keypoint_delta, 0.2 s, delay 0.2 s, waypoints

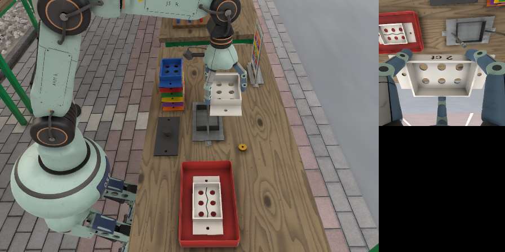R 64 540 654, 0 100 -1, 56 1 83, 112, tips 0 -67 148, 52 25 148, -59 34 147. Base. Camera 823, -4 73 68, 100 5 0

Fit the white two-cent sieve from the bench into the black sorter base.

R464482594507501511490500489t500505501i488499500m517490502 B500500500
